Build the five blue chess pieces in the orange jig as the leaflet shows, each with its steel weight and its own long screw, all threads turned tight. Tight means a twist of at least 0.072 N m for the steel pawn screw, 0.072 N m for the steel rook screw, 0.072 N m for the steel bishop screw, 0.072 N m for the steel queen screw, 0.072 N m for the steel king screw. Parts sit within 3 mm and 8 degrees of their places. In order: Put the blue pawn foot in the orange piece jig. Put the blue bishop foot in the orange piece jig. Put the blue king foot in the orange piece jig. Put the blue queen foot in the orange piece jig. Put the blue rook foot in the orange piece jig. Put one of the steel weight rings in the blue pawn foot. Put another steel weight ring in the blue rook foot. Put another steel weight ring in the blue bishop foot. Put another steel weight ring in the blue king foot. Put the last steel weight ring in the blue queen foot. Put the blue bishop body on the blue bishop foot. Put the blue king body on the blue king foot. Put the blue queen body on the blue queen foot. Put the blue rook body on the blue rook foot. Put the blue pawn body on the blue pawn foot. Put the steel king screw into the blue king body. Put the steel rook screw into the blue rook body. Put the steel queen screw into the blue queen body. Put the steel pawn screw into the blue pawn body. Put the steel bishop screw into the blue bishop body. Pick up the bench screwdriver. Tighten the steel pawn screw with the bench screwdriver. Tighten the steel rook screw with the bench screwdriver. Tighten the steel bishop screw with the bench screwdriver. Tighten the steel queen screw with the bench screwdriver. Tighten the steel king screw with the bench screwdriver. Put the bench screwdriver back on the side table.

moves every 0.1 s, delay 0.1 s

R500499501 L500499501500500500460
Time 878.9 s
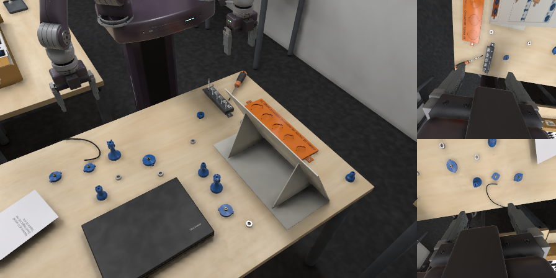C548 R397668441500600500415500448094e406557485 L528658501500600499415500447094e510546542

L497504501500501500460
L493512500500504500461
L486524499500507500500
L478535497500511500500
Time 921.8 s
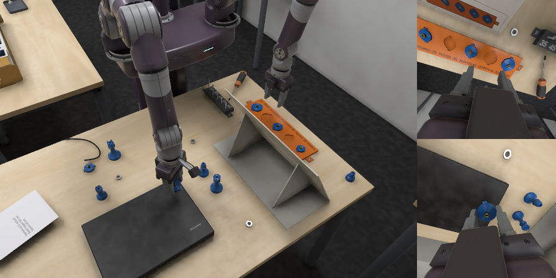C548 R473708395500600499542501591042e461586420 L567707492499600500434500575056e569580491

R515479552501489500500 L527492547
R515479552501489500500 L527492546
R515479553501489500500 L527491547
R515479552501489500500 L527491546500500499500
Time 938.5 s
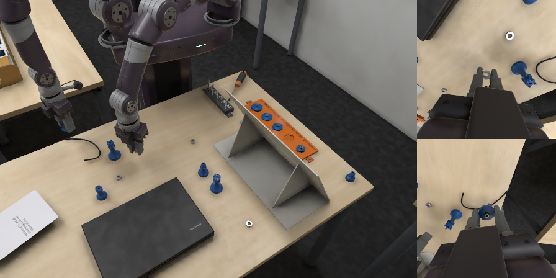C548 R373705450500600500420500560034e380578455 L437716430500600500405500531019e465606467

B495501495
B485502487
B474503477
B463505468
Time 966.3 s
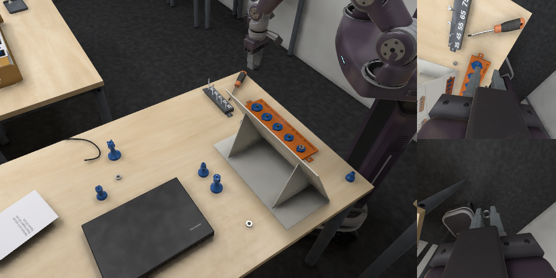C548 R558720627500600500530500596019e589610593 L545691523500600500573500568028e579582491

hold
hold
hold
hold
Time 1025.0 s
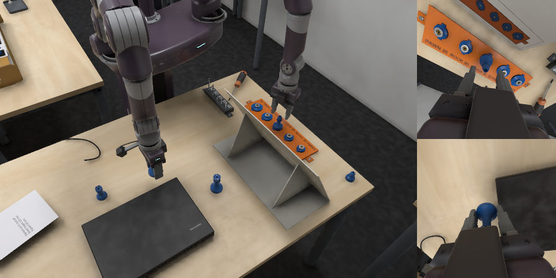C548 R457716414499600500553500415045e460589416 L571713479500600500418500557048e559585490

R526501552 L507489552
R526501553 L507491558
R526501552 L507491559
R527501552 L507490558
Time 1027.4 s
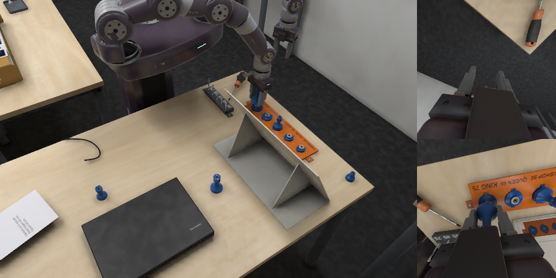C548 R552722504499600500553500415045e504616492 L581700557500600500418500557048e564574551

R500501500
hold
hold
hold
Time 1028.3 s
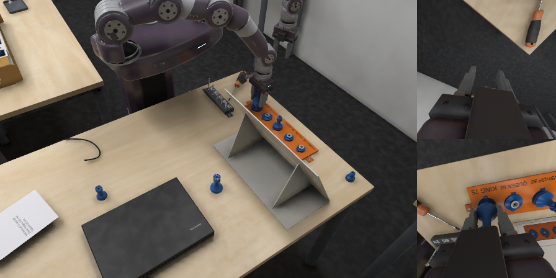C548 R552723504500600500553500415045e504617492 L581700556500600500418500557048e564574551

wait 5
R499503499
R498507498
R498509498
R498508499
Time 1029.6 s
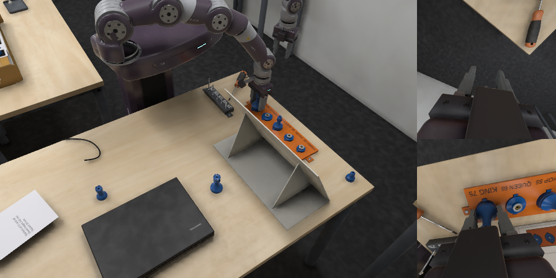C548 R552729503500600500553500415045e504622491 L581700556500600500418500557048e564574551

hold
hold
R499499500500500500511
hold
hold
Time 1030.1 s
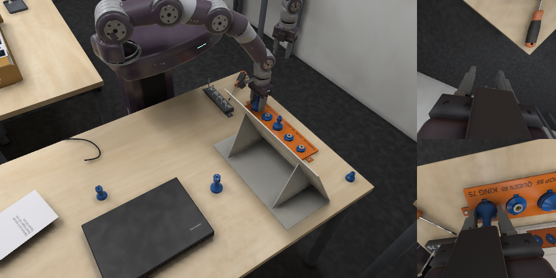C548 R552729503500600500553500415056e504622491 L581700556500600500418500557048e564574551

hold
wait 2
R497490499 L494496492500500500516
R494481497 L487492483500499500500
R483473490500501500500 L479486470500497500500
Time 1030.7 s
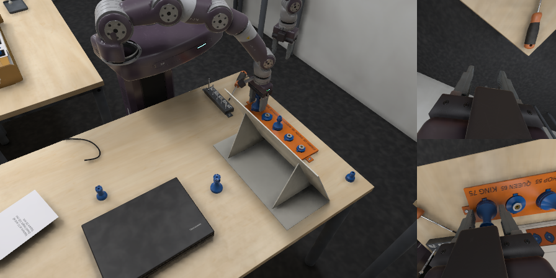C548 R551725503500600500553500415056e504617491 L579699553500600500418500557064e564572548

R471468483500503500500 L473482460500496500500
R462465479500504500500 L470480455500496500500
R459465478500503501500 L469481455500496500500
R458465478500503501500 L469481455500496501500
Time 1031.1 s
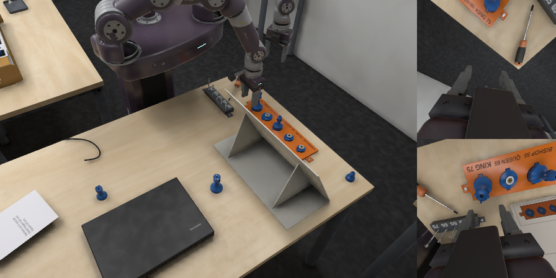C548 R538712495501600500549500413056e500596487 L568691535501600500414501552064e558564534

R458465479500504501500 L470480455500496501500
R458465479499504501500 L471479455500495500500
R457465478499504501500 L471478455500495500500
R457466478500503502500 L472478455500496501500
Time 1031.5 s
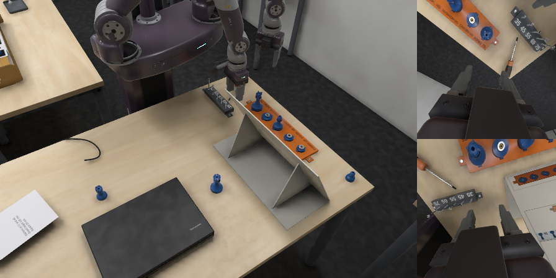C548 R521697486502600500544500410056e491577482 L555684516501600501411500546064e548556517

R457467478500504502500e476461486 L473477454499496501500
R458471476499504501500 L473477453500496501500
R457476473499504501500 L473476453500496501500
R456485469500504501500 L473477453500496500500
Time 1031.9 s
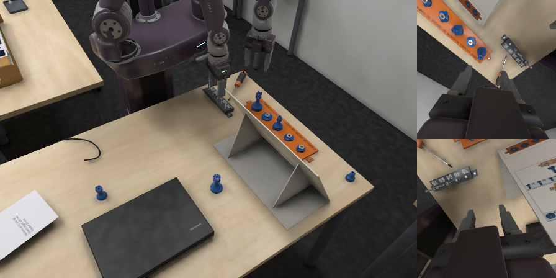C548 R504685476501600500539500408056e479562475 L543676497500600500409500541064e535549503

R457493466500504501500 L471476455501496500500
R458502463499504501500 L470479453499496500500
R460509461499504501500e489504470 L470481454499496501500
R462513460500504501500 L471481454499496501500
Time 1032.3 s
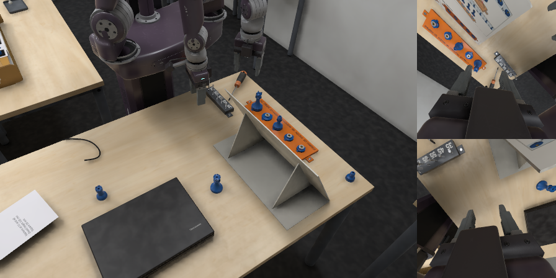C548 R486685461501600500534500406056e473560464 L531667478501600501406501535064e518545500

R463514459500504501500 L471481454499495501500
R463514459500505501500 L470480453499495501500
R464514459500505500500 L470481452499496501500
R464513459499504500500 L469486453500496501500
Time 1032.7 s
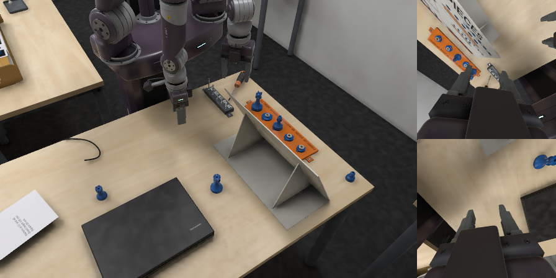C548 R471692444501600501527501404056e468565446 L520659458501600500404501529064e509544497

R464513459499504501500 L469494453500496501500
R464513460498504501500 L471507454499496501500
R463514460498505501500 L475519455499496501500
R462514461499505501500 L483532459499497501500
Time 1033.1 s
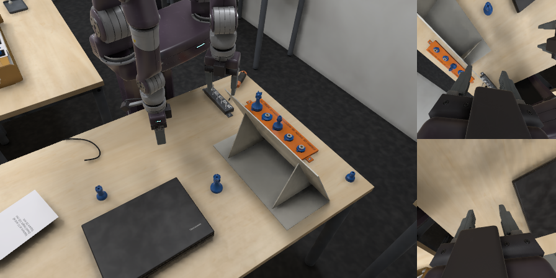C548 R454699428501600501522501402056e452572432 L508661439501600501403501524064e503552485

R460514463499504501500 L491540463499497501500
R458513464499504500500 L497546466498497501500
R457512465499505500500 L499546468498497500500
R456513466499505501500 L500547468
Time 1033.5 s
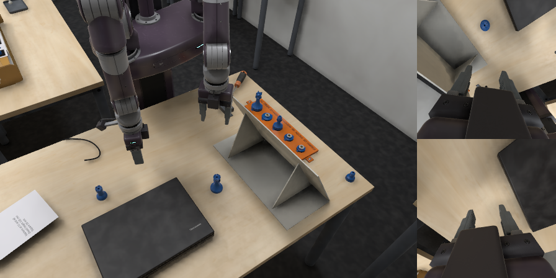C548 R437706414501600501515501401056e436579418 L505680424500600501402500519064e502568469

R455513467499504501500 L500547469499498500500
R454513468499504501500 L500548469499497501500
R454514469499504501500 L500547468
R458513476499504501500 L501544471498498500500
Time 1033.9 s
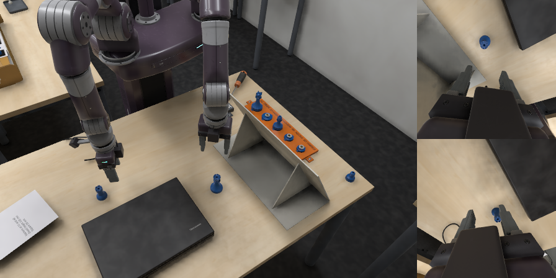C548 R418712401501600501509501400056e419585408 L505699411500600502401499516064e502590458

R464512484499503501500 L501540475498498500500
R477511491499502501500 L501530485
R489510495 L501520494
R496505498 L501509499
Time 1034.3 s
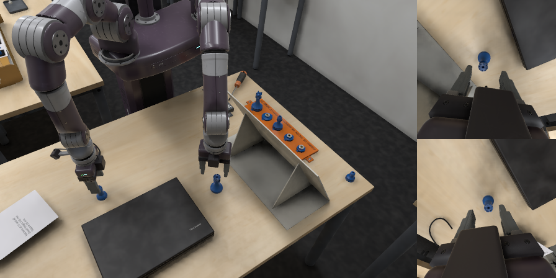C548 R408718397501600500506500400056e410591405 L505713404500600501401500515064e503607454

R498501499 Le499508502
L500500501
Le498505502
hold
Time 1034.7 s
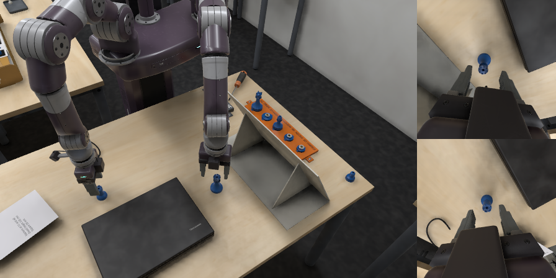C548 R407718397500600500506500400056e410591405 L505714403500600500401500515064e503608454

hold
hold
hold
R501499503 L501499502
R502499503 L501499503
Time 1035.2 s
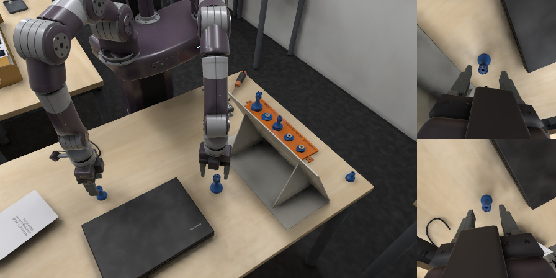C548 R407718397500600500506500400056e410591406 L505714403500600500401500515064e503608454

hold
hold
hold
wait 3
R501510501 L502508501
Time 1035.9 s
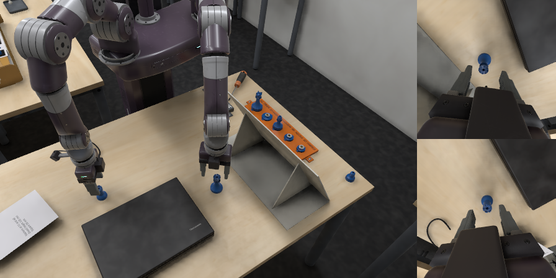C548 R408718397500600500506500400056e410591406 L505714404500600500401500515064e503608454

R501521500 L504518501
R501527501 L504526501
R501526500 L504528500
R501522501 L503527501
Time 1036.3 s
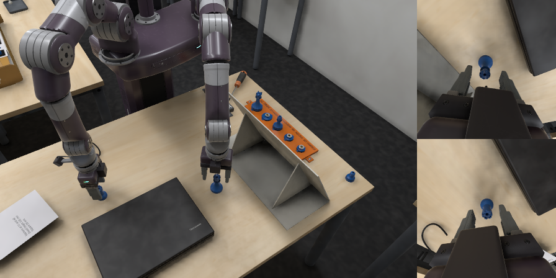C548 R408727397500600500506500400056e411602405 L507722404500600501401499515064e504618454

R500517501 L501525501
R500509501 L500521501
L500516501
R500499501 L500508501
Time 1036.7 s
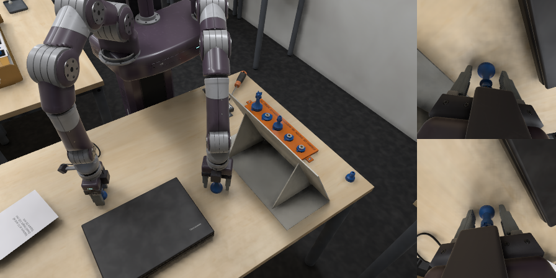C548 R408734397500600500506500400056e411607405 L507732403500600501401500515064e504628455

hold
hold
hold
L500499502500499500460
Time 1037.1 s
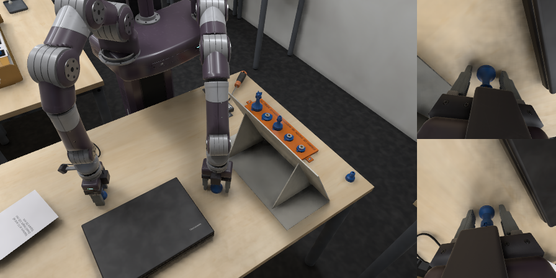C548 R408734396500600500506500400056e411607405 L507734403500600500401500515064e504629455

L500499502500499500460
L500499501500500500460
R500498501 L500499501500501500490
R500498501500500500460 L500499501500500500490
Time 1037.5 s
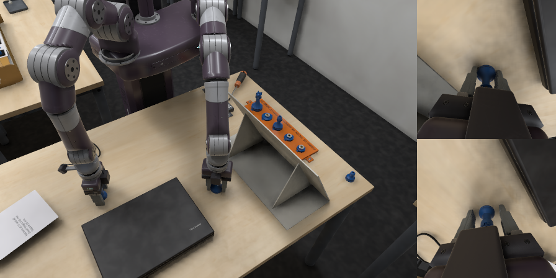C548 R408733396500600500506500400056e411607405 L507734403500600500401500514041e504629455

R500499502500500500460 L500499502500500500490
R500499502500500500460
R500499501500500500490
R500499501500500500490
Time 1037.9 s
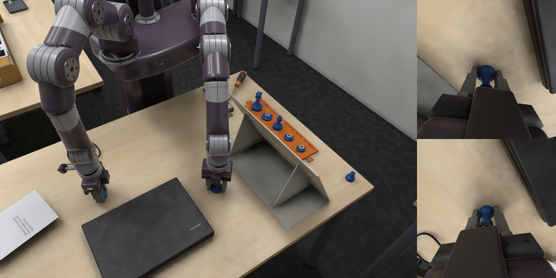C548 R408733396500600500506500400033e411606405 L507734404500600500401500514041e504629455

R501499501500500500490
R501499502
hold
hold
hold
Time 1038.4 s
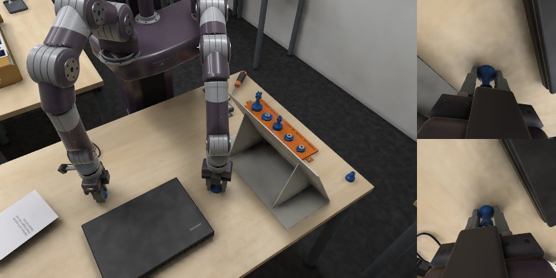C548 R408733396500600500506500400033e411606405 L507734404500600500401500514041e504629455

hold
R500492501 L500490501
R500484501 L500479501
R500475502 L500463501
R500471503 L500453502
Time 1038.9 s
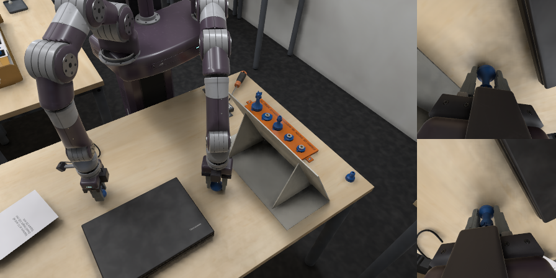C548 R408728396500600500506500400033e411601405 L507726403500600500401500514041e504620454

R500475502 L500449502
R500484502 L500454502
L501466501
R500497501 L501479501
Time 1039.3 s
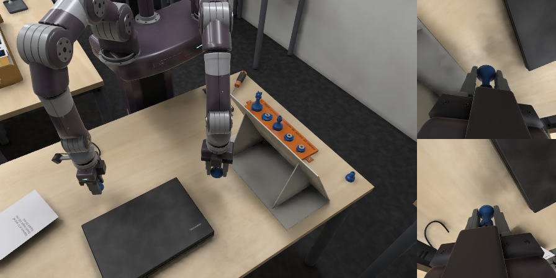C548 R408720396500600500506500400033e411594405 L507708404500600500401500514041e504603455

L500490501
hold
hold
hold
B500500499
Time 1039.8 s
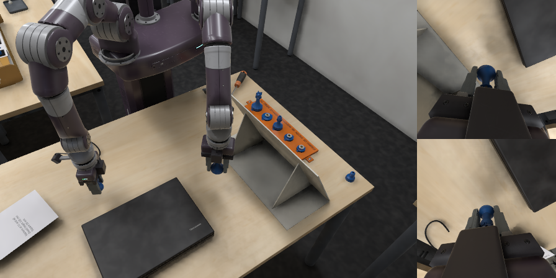C548 R408720396500600500506500400033e411593405 L507706403500600501401500514041e504601455

B500501491
B500504475
B500507458
B500509444
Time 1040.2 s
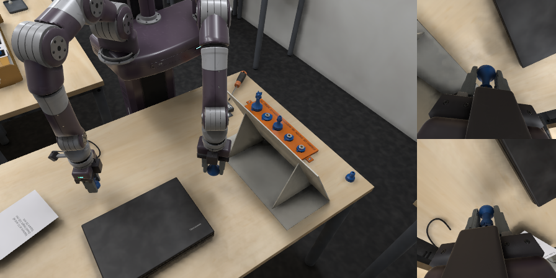C548 R401720400500600500500500400033e405593409 L501706401500600501402500521041e501601453

B500510434
B500510431
B500510433
L501499501 B500509441
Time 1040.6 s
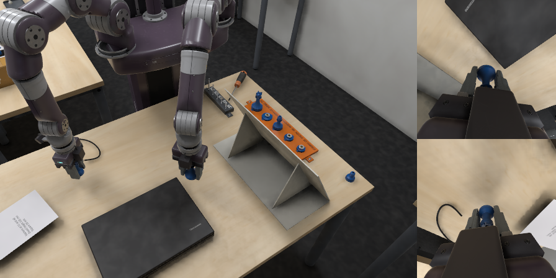C548 R384720416500600500481500402033e388593423 L482706397500600501408500539041e491601448

B500507455
R501499501 B500504471
hold
hold
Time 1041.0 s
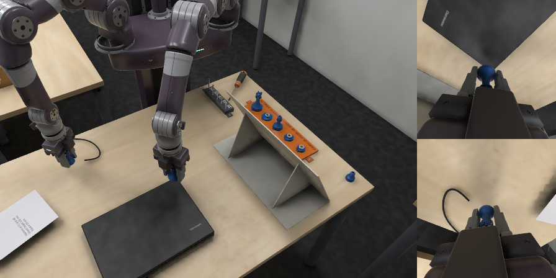C548 R377720424500600500472500404033e382594431 L472706396500600501412500548041e487601446

L500499501
hold
hold
hold
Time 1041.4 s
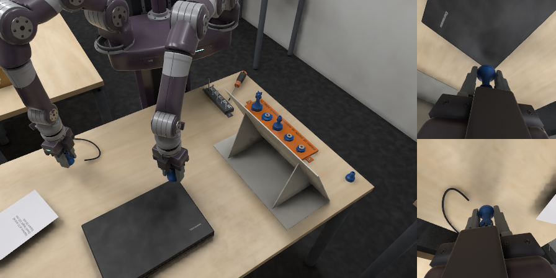C548 R377720424500600500472500404033e382593431 L472706396500600501412500547041e487601446

hold
hold
B499500498
B495501493
B489502486
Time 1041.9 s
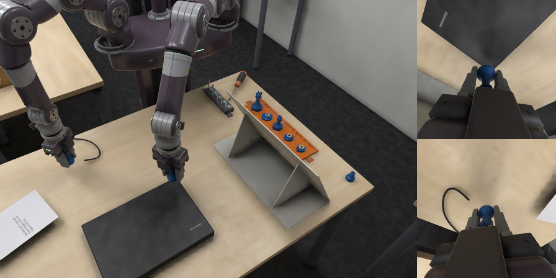C548 R376720425500600500471501404033e381593432 L471706397500600501412499548041e486601447

B482503478
B476504470
B471505462
B466506456
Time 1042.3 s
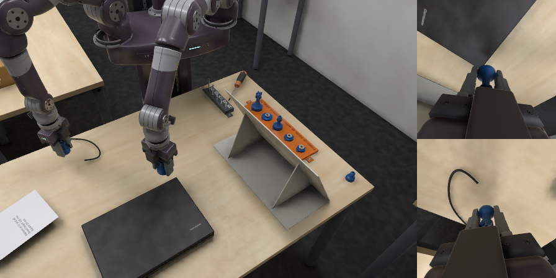C548 R367720442500600500463500407033e372593448 L460706406500600501417500555041e478601454

B461507449
B456508443
B451509437
B447510432
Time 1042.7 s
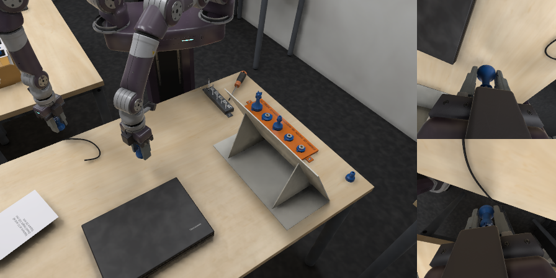C548 R353720476501600500449501414033e360593482 L439706425500600501427499568041e465601470

B443511427
B440513423
B438513421
B437514418
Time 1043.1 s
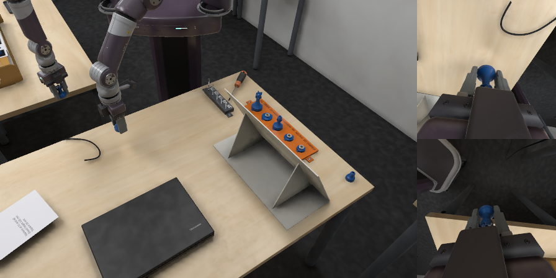C548 R343720526501600500431500428033e351593530 L416706458500600501443500582041e451601496

B434514415
B434514414
B432514412
B433515412
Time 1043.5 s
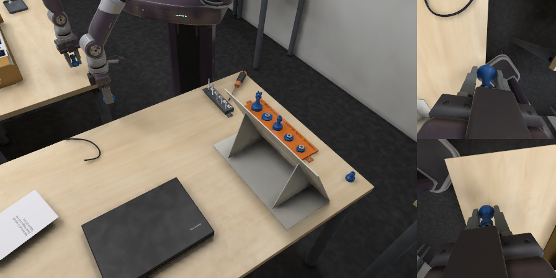C548 R345720583501600500415500447033e354593585 L399706499501600501466500594041e443601527

B433515413
B435514415
B436513418
B438513420
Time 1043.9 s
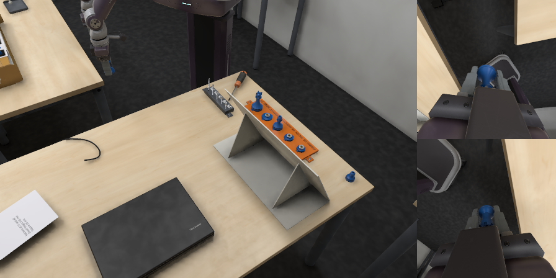C548 R362720637500600500405500470033e371593637 L393706543501600500490500599041e442601559

B441513424
B444512428
B448510432
B452509438
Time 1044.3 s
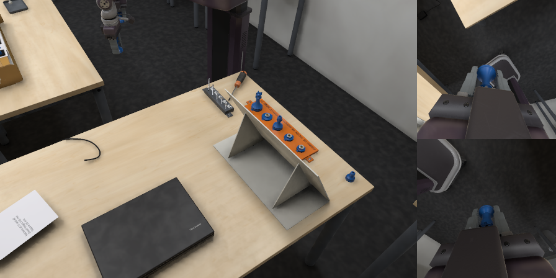C548 R387720680500600500400500490033e395593677 L397705581500600500511500599041e449601586

B457508444
B461507450
B466506456
B472505464
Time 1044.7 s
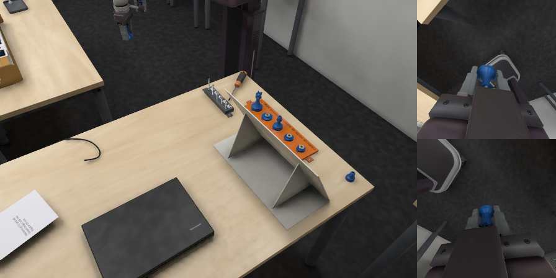C548 R409720706500600499400500505033e417593702 L405705606500600500526500597041e456601604

B478504472
B484503480
B490502487
hold
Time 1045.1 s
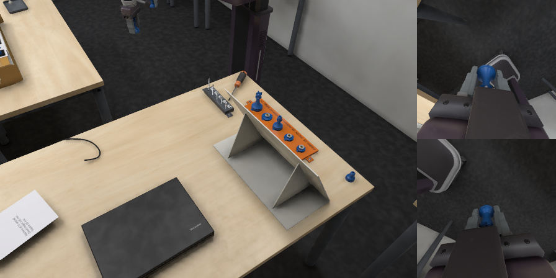C548 R420720716500600500401500512033e427594712 L409705617500600500532500595041e460601611

hold
hold
hold
hold
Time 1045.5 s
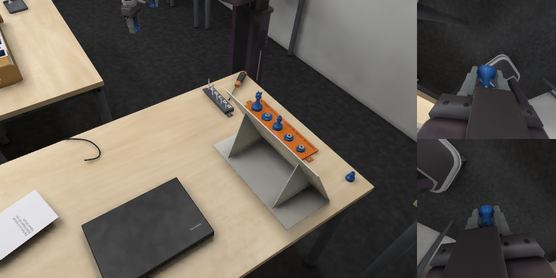C548 R420720716500600500401500512033e427594712 L409706617501600500532499595041e460601611

hold
hold
hold
R502499500
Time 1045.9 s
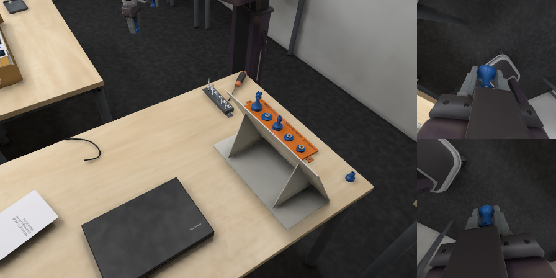C548 R420720716500600500401500512033e427593712 L409706617501600500532500595041e460601611

hold
hold
hold
B496500500
